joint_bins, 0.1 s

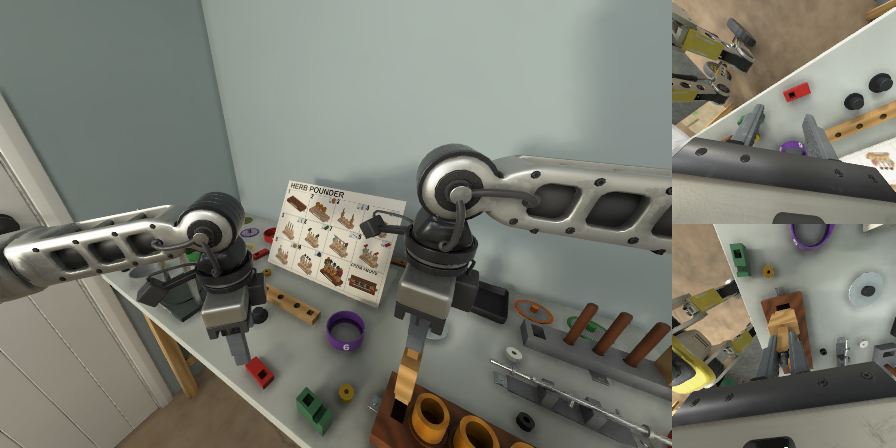R joints 104 22 -87 109 -74 94 14, 354 -29 213, 0 -1 -100, 96 -27 0, 13. L joints 83 64 -74 131 -86 99 6, 329 230 151, 0 0 -100, 87 49 0, 55. Torso joints 373. Base. Camera 129 24 477, 87 23 -44, 26 -97 0

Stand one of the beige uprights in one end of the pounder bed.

124 128 125 130 123 125 129 0 128 128 128 128 128 128 128 128 128 128 128 128
